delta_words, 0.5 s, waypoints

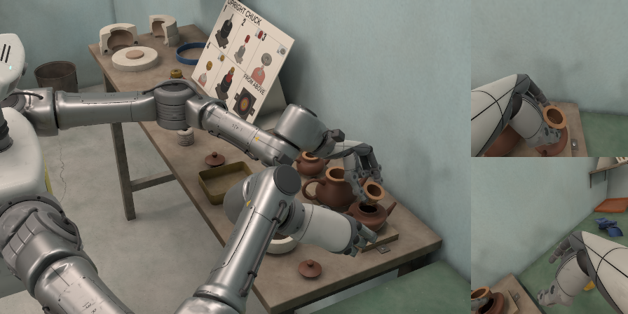R 196 734 835, 45 67 59, 80 -1 -60, 37, tips 13 14 134, 16 87 136, 7 47 80, -11 43 71. L 278 798 1038, 41 82 -40, -68 -2 -74, 23, tips 14 -21 134, 17 -71 135, 7 -48 69, -11 -46 61. Base. Camera 1766, -1 56 83, 100 3 0

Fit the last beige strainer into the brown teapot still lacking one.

R right 0 tipaway 0 open 1t499500500i500500500m500500500r500500499 L left 2 away 1 close 15t498494499i501505499m500501504r500501502
